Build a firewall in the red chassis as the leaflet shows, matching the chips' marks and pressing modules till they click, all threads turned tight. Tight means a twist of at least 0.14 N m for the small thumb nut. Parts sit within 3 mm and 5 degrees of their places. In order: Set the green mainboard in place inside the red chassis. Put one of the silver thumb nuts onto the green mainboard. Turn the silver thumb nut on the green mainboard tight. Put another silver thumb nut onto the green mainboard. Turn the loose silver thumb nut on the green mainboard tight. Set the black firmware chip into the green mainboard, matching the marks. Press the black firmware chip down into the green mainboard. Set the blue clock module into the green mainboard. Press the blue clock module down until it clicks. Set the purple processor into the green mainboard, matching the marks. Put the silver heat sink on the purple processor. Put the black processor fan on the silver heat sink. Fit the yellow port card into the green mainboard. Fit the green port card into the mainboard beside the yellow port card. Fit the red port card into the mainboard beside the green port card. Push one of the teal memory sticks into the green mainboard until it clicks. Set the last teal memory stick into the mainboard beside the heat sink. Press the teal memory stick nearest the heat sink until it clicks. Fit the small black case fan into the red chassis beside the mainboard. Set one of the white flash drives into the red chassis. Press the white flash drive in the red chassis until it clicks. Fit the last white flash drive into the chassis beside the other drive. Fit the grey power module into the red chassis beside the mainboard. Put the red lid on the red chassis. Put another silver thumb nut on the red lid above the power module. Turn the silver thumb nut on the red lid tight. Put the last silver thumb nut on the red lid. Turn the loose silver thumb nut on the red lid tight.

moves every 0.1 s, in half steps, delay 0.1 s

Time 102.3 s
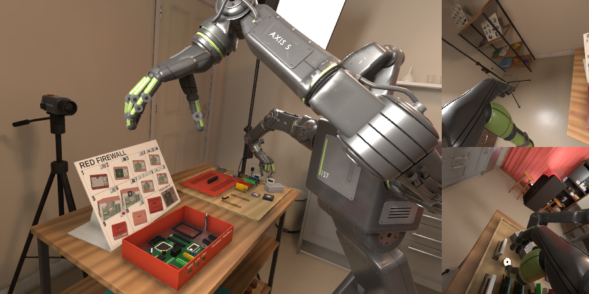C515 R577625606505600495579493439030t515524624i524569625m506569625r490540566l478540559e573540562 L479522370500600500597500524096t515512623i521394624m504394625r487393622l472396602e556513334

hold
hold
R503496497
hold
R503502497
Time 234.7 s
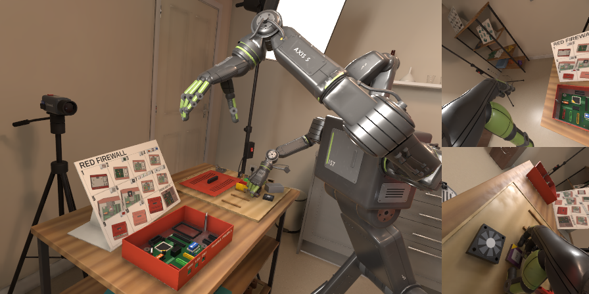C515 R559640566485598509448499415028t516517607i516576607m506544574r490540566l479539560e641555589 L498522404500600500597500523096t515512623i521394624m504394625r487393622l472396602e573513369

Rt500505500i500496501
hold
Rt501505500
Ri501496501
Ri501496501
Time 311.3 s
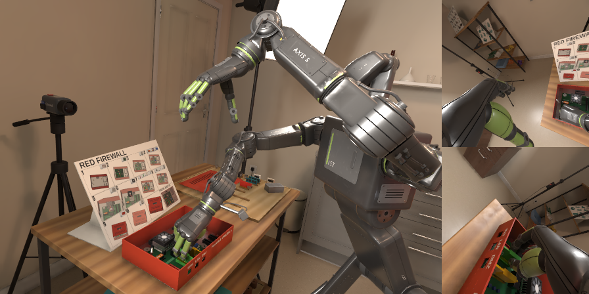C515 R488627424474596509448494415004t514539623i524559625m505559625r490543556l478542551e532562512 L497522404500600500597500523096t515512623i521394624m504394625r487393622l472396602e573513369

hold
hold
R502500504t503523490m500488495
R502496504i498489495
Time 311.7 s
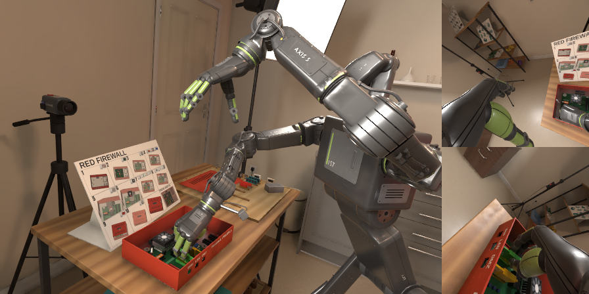C515 R488627424474596509447494415004t514539624i524559625m505559625r490543556l478542551e532562512 L498522404500600500597500523096t515512623i521394624m504394625r487393622l472396602e573513369

R502494504t503522491i498489496
R502492504t503521491i498490496m500489495
hold
hold
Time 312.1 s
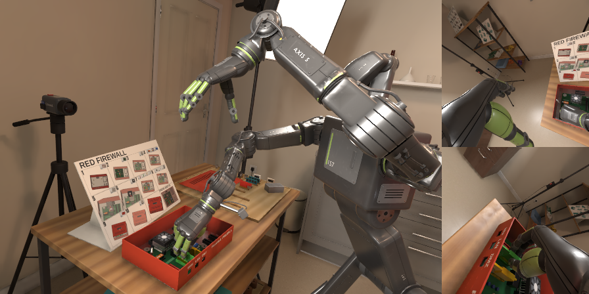C515 R488626424475596509447494415005t514539624i523558625m506559625r490543556l478542551e532561512 L497522404500600500597500523096t515512623i521394624m504394625r487393622l472396602e573513369

hold
hold
R501494501t502521492
R501490501
R500488503497500497500
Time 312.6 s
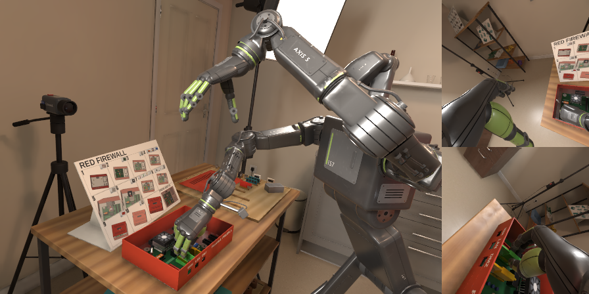C515 R488626424475596509447494415005t514539624i523558625m506559625r490543556l478542551e532561513 L497522404500600500597500523096t515512623i521394624m504394625r487393622l472396602e573513369

R499490504496502496500
Rt502519492i499491497m499490496
Ri499492497m499491496
Rt501518493
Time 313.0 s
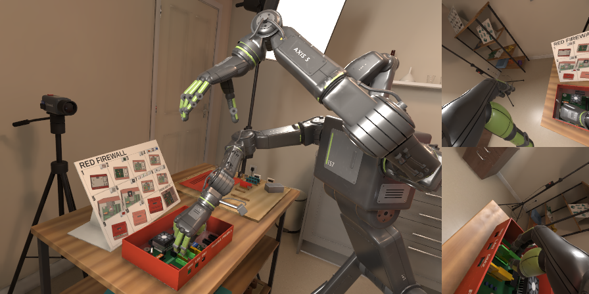C515 R487624424477597508447494416005t514539624i524558625m506559625r490543556l478542551e531561513 L497522404500600500597500523096t515512623i521394624m504394625r487393622l472396602e573513369

Rt501517493
R503498500497500500500m500491496
R503502500
R504504501496502502500
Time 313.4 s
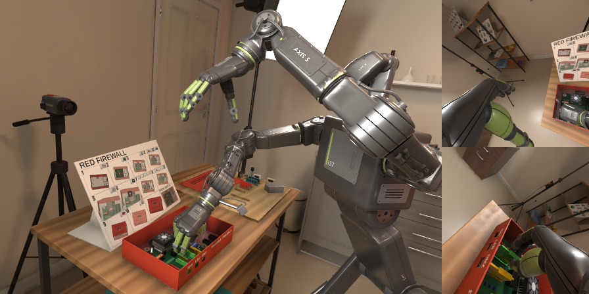C515 R487625424477597506447493416005t514539624i524558625m506559625r490543556l478542551e532561514 L497522404500600500597500523096t515512623i521394624m504394625r487393622l472396602e573513369

R504504501t501518493
R501504501
R501504501
R503506500
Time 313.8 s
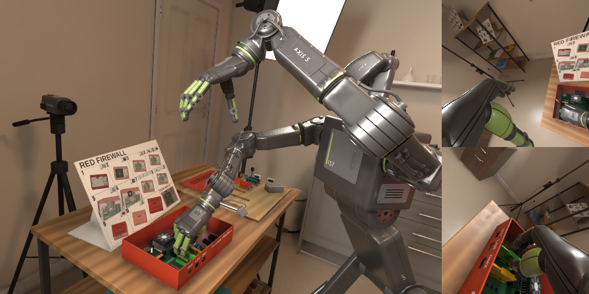C515 R487626424476597505446491416005t514539624i524558625m507559625r490543556l478542551e532563514 L497522404500600500597500523096t515512623i521394624m504394625r487393622l472396602e573513369

R503506500
R503506503
hold
hold
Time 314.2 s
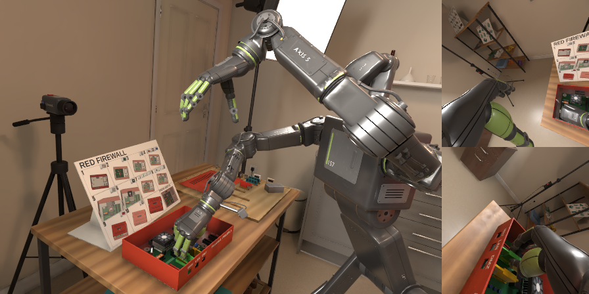C515 R488627424476597505446491416005t514539624i524558625m507559625r490543556l478542551e532563514 L498522404500600500597500523096t515512623i521394624m504394625r487393622l472396602e573513369

Rt502519492m499490496
R500504503
Rt503523490i498490496m499488495
Rt505534482i497484493m499483491
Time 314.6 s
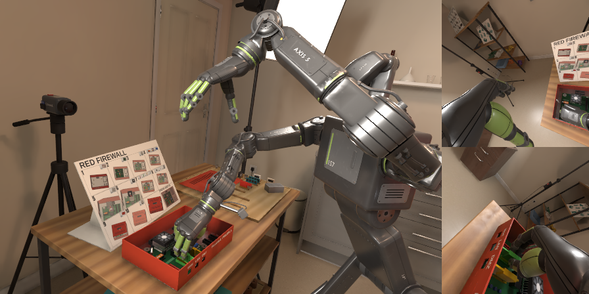C515 R488627424476597505446491416005t514539624i524558625m506559625r490543556l478542551e532563513 L498522404500600500597500523096t515512623i521394624m504394625r487393622l472396602e573513369

Rt505535481i497483493m499482491
Rt505535481
hold
R502510504
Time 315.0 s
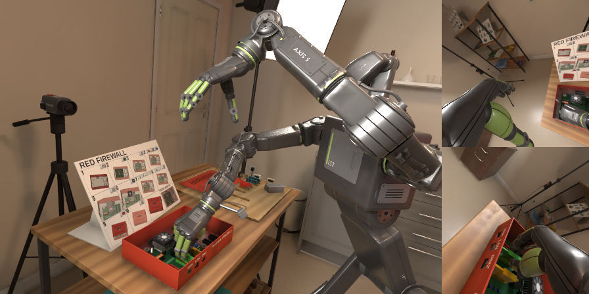C515 R487627424476597505446491416004t515539624i525557625m510558625r490543556l478542551e532563514 L498522404500600500597500523096t515512623i521394624m504394625r487393622l472396602e573513369

R502518504
R502524504
R502530504
R502532504t506535481
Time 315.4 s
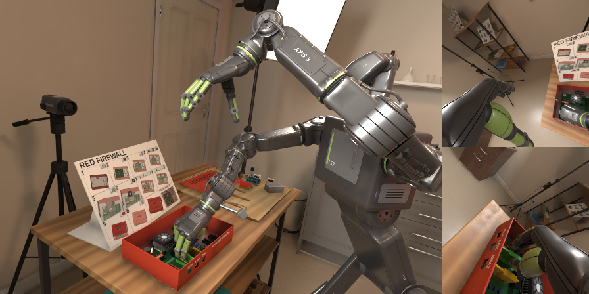C515 R487627423475597505446490417003t514540623i525558625m510559625r490543556l478542551e532564513 L498521404500600500597500523096t515512623i521394624m504394625r487393622l472396602e573513369

R503534506
hold
hold
R505526510
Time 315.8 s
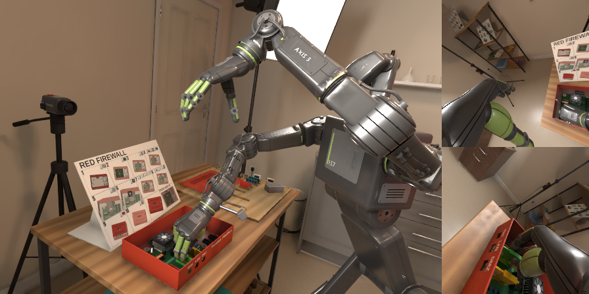C515 R487628423475597504446489417003t514541623i525559625m510560625r490543556l478542551e533564513 L498522404500600500597500523096t515512623i521394624m504394625r487393622l472396602e573513369

R505518510
R505512510
R505508507
R505508507
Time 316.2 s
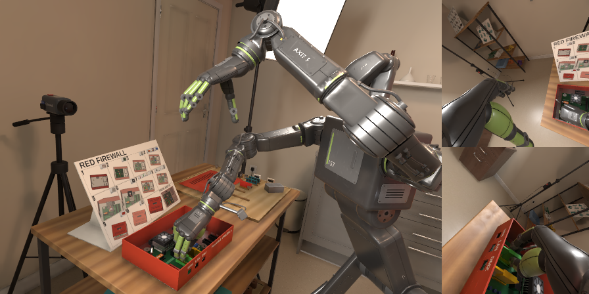C515 R487627423475597505446490417003t515541623i525559625m510560625r490543556l478542551e532564513 L497522404500600500597500523096t515512623i521394624m504394625r487393622l472396602e573513369

hold
hold
hold
R503502506
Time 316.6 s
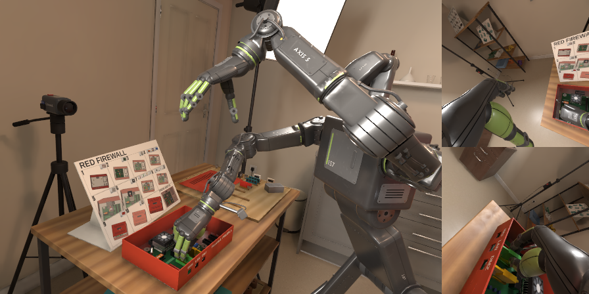C515 R487627423475597505446490417003t515541623i525559625m510560625r490543556l478542551e532564513 L498522404500600500597500523096t515512623i521394624m504394625r487393622l472396602e573513369

R503496506
R503494506
R503492503
hold
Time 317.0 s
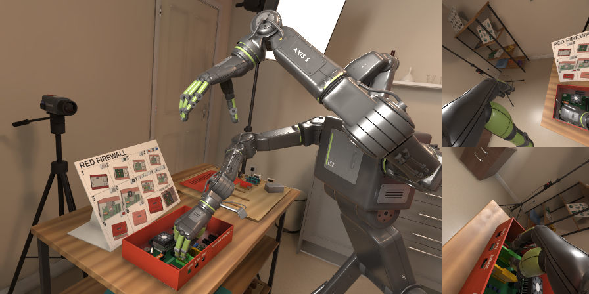C515 R487627424476597505446491416004t515541623i525559625m510560625r490543556l478542551e532563514 L497522404500600500597500523096t515512623i521394624m504394625r487393622l472396602e573513369

hold
hold
hold
R503494503t504531483i496484493m495483492e497492494
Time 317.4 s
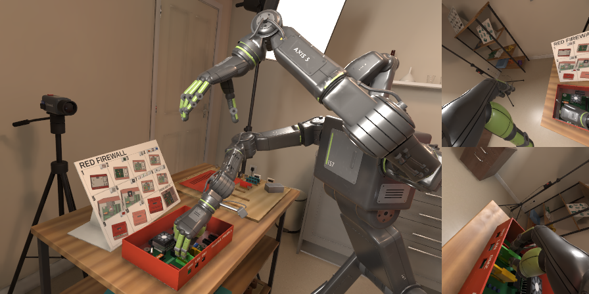C515 R487626424476597505446491416004t515541623i525559625m510560625r490543556l478542551e532563514 L498522404500600500597500523096t515512623i521394624m504394625r487393622l472396602e573513369

Rt503526487i496487494m495486493
R500492506491502498500t502523490i497489496m496487495
R498490509483504495500t503520492i497490497m498488495
R499492507486504495500t503518493i498491497m499489496
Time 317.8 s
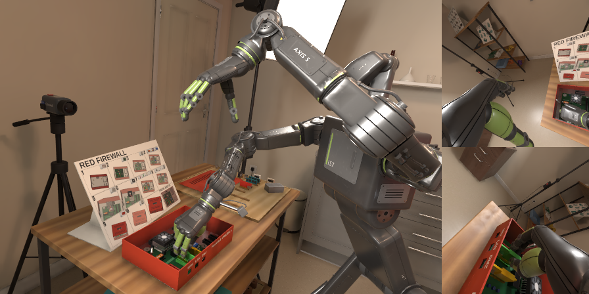C515 R487625424477597502445488418004t514540623i524559625m506560626r490543556l478542551e532563517 L498522404500600500597500523096t515512623i521394624m504394625r487393622l472396602e573513369

Rt502518493m499490496
Rt502517493i499492497m500491496
Ri499493497m500492496
Rt502516494
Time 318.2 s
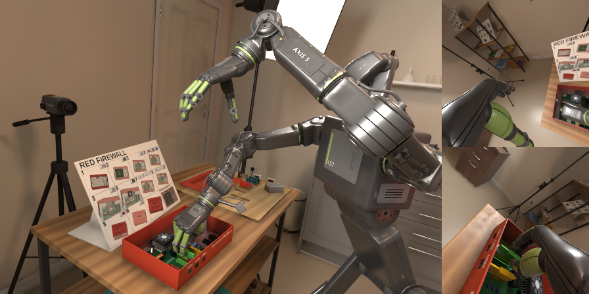C515 R487625425479598498443486419005t513539624i523559625m507559626r490543556l478542551e532564518 L497522404500600500597500523096t515512623i521394624m504394625r487393622l472396602e573513369

hold
R503500500501500501500t501515494i499494498m499492497
R504504498502500504500
R504506498
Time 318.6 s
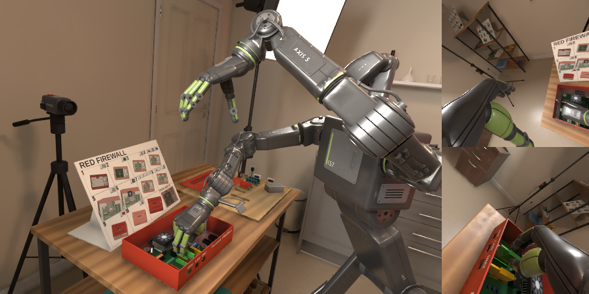C515 R487625424478598498444486419005t513539624i523559625m507560626r490543556l478542551e532564517 L497522404500600500597500523096t515512623i521394624m504394625r487393622l472396602e573513369

R504506498
R501504501
R501504501
R501508501
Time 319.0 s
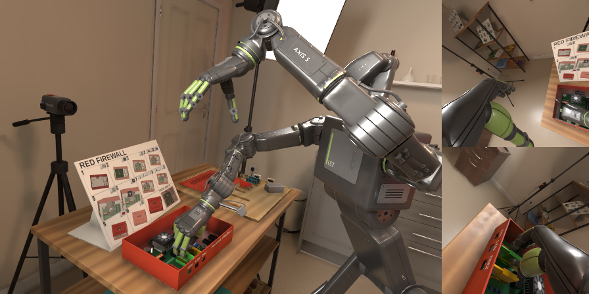C515 R487627424477597498444485419005t513540623i523559625m506560626r490543556l478542551e533565517 L498522404500600500597500523096t515512623i521394624m504394625r487393622l472396602e573513369

R501508501
R502508504t501514495
R502508504500500500500
hold
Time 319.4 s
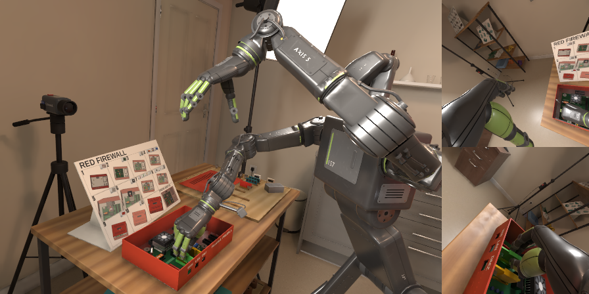C515 R488627424477597498444485419005t512540623i523559625m506560626r490543556l478542551e533566516 L498522404500600500597500523096t515512623i521394624m504394625r487393622l472396602e573513369

hold
Rt503524489i498489496m499487494r500500501
Rt505535481i497483493m499482491
Rt505535480m499481490
Ri497483493
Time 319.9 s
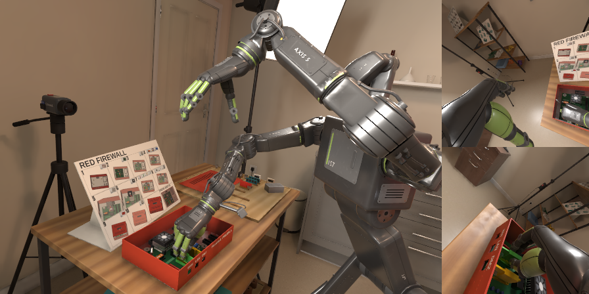C515 R488627424477597498444485419004t512541623i523559625m507560626r490543556l478542551e533566517 L498522404500600500597500523096t515512623i521394624m504394625r487393622l472396602e573513369

R500514506m497482491r500500499
R502522504t505534481m495483492
R502528504
R502534507t506532482i498481492m497480490
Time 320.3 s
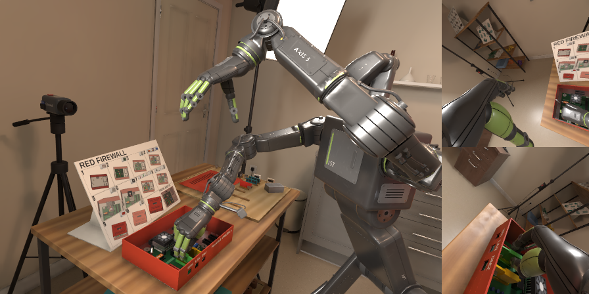C515 R487628423476597497444484419003t511543622i522560625m507562626r490543556l478541551e533567516 L498521404500600500597500523096t515512623i521394624m504394625r487393622l472396602e573513369

R500536508t509531483m498478489
R500536508
R503536508
hold
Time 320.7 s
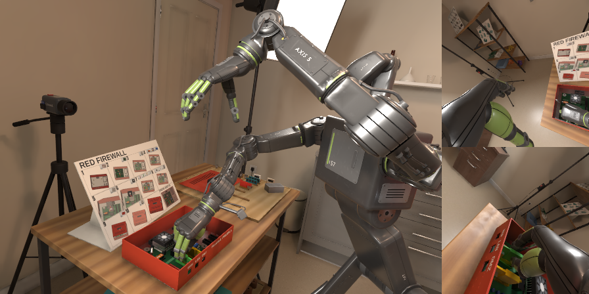C515 R487628423475597497444483419003t512544622i523560626m511562626r490543556l478541551e533567516 L498521405500600500597500523096t515512623i521394624m504394625r487393622l472396602e573513369

R503528508
R503520508
R502514507
R503508508
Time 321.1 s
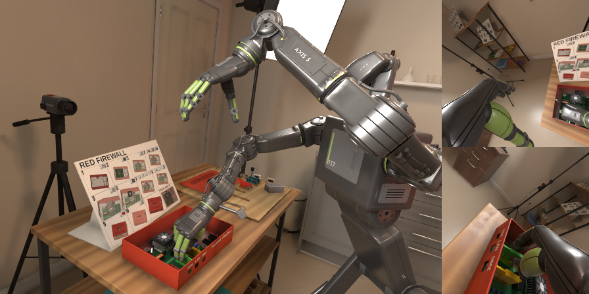C515 R487628423476597497444484419003t512544622i523561626m511562626r490543556l478541551e533567516 L498522404500600500597500523096t515512623i521394624m504394625r487393622l472396602e573513369

hold
R503508506
hold
hold
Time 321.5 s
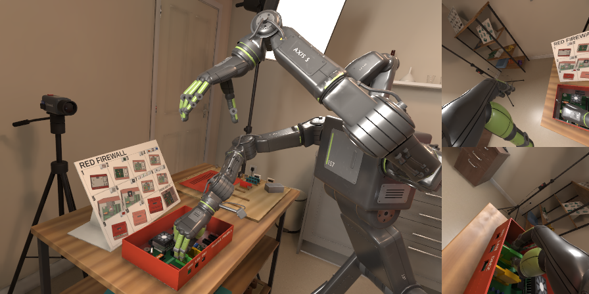C515 R487628424476597498444484419003t513543622i523560626m511562626r490543556l478541551e533567516 L498522404500600500597500523096t515512623i521394624m504394625r487393622l472396602e573513369

R503502506
R503496506
R502494504
R502492504
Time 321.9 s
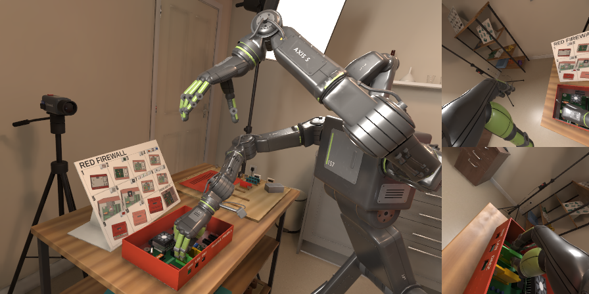C515 R487627424477597498444485419003t513542622i523560625m511561626r490543556l478541551e533566517 L497522404500600500597500523096t515512623i521394624m504394625r487393622l472396602e573513369

hold
hold
Rt507533481i497482492m495480490
hold
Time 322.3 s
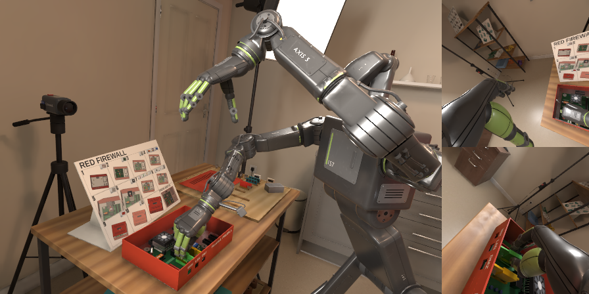C515 R487627424477597498444485419003t513542623i523559625m511561626r490543556l478541551e533566517 L497522404500600500597500523096t515512623i521394624m504394625r487393622l472396602e573513369

Rt506530484i498484493m494482491
R501496501t505525488i498487495m494485493e497490494
R501494501t505522490i498489496m495486494e497490497
R500492503494500497500t505519492i498490497m498487495
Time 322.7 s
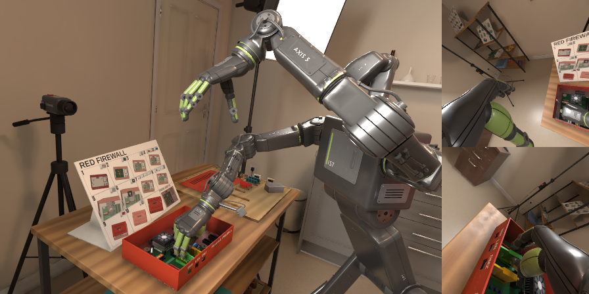C515 R487627424477597498444485419004t512542623i524559625m507561626r490543556l478541551e532565517 L497522404500600500597500523096t515512623i521394624m504394625r487393622l472396602e573513369

R500492506491500495500t505518493i499491497m499488495
R499494504493500496500t505517493i499492497m499489495
R500496503t504516494m499490496
Ri499493498m499491496
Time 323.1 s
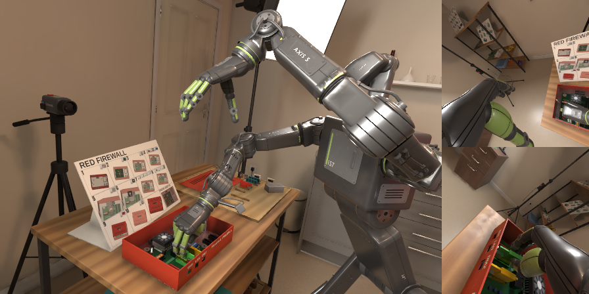C515 R487626425479598494443483419004t512541623i523559625m507561626r490543556l478541551e532565519 L497522404500600500597500523096t515512623i521394624m504394625r487393622l472396602e573513369

Rt504515494i499494498
Rm499492496
R503498500499504501500
R503498500497508500500t503515495
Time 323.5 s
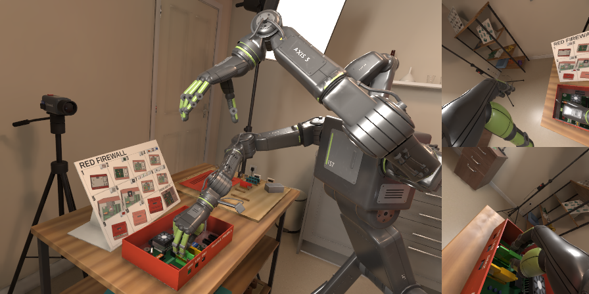C515 R487626425479598494443483420005t512541623i523560625m507561626r490543556l478541551e533565519 L497522404500600500597500523096t515512623i521394624m504394625r487393622l472396602e573513369

R504496501499510499500
R504496501499510499500
hold
hold
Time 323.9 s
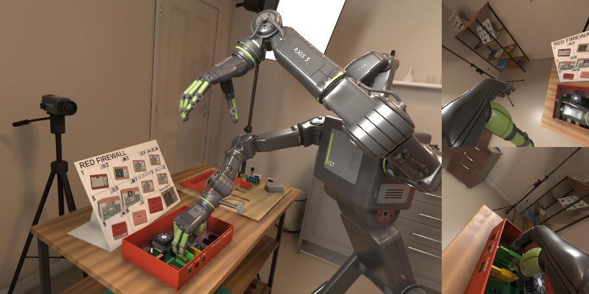C515 R487626425480598494438482424005t512541623i523560625m507561626r490543556l478541551e533567519 L497522404500600500597500523096t515512623i521394624m504394625r487393622l472396602e573513369

hold
R501500501500502500500
R504504501501502499500t503515494m499492497
R504504501
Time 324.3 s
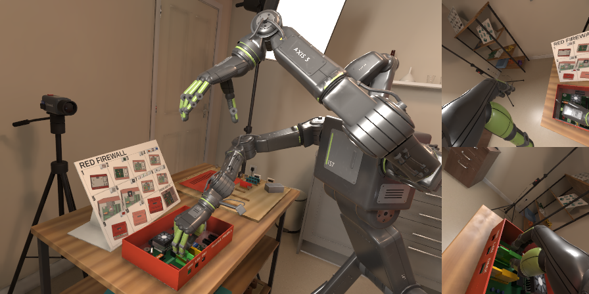C515 R487626424480598494437482425005t511541623i523560625m507561626r490543556l478541551e533567518 L497522404500600500597500523096t515512623i521394624m504394625r487393622l472396602e573513369

R503504503
R503506503
R503506503
R503510503
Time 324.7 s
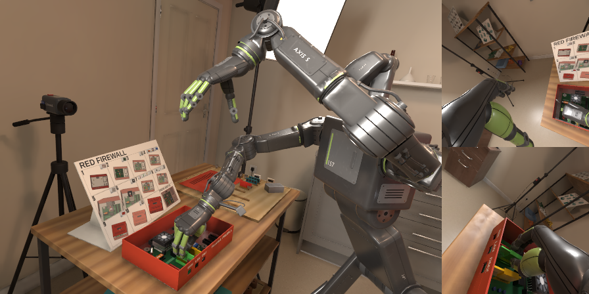C515 R487627425480598494437482425005t511541623i523560625m507562627r490543556l478541551e533567518 L498522404500600500597500523096t515512623i521394624m504394625r487393622l472396602e573513369

R501512501
hold
hold
hold
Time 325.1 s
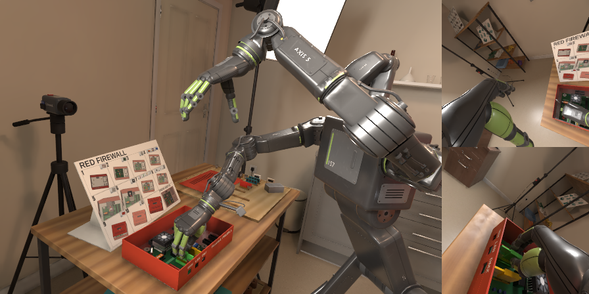C515 R487627424480598494437482425004t511542623i523560625m507562627r490543556l478541551e533568518 L498522404500600500597500523096t515512623i521394624m504394625r487393622l472396602e573513369

R504502504
R504492504
R501490501
R499488501
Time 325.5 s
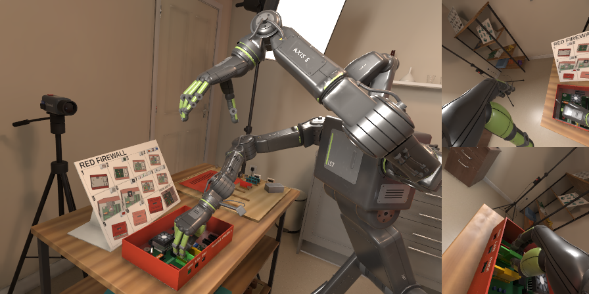C515 R487626425480598494437483425005t511542623i523560625m507562627r490543556l478541551e533567518 L497522404500600500597500523096t515512623i521394624m504394625r487393622l472396602e573513369

hold
R501494501
hold
hold
R501472501
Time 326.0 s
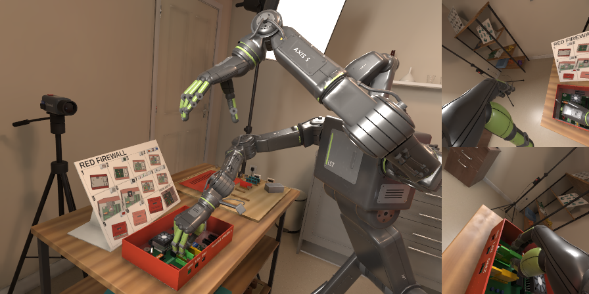C515 R487625425480598494437483425005t511542623i523560625m507562627r490543556l478541551e533567518 L498522404500600500597500523096t515512623i521394624m504394625r487393622l472396602e573513369

R501446501
R503420506e488454510
R509412514500498500500e488446522
R520422549500492500500
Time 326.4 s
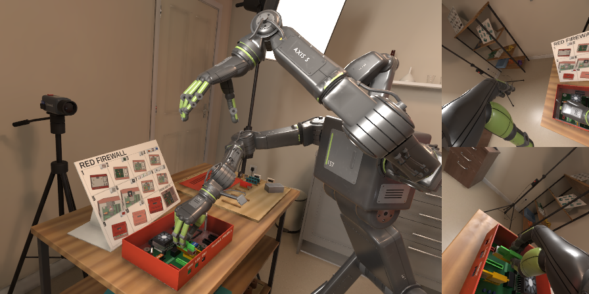C515 R487613425480598494437483424004t511542623i523560625m507562627r490543556l478541551e531558522 L497522404500600500597500523096t515512623i521394624m504394625r487393622l472396602e573513369

R533446588500486500500
R542470611499484499500
R546488616499484499500
R546496616500486500500e543484616
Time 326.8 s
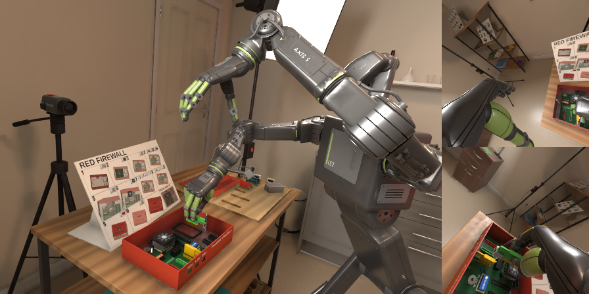C515 R494603444480598492445482419004t511542623i523560625m507562627r490543556l478541551e535553546 L497522404500600500597500523096t515512623i521394624m504394625r487393622l472396602e573513369

R546500613500486500500e553482611
R546500613500488500500e563480606
R546500613500490500500
R546500616500490500500
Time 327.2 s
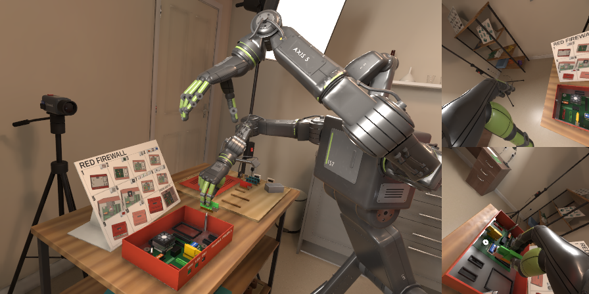C515 R504603468480597490453481414004t511542623i523560625m507562627r490543556l478541551e549549570 L497522404500600500597500523096t515512623i521394624m504394625r487393622l472396602e573513369

R546500616501492499500
R546500613
R544500611499498499500
R546500613
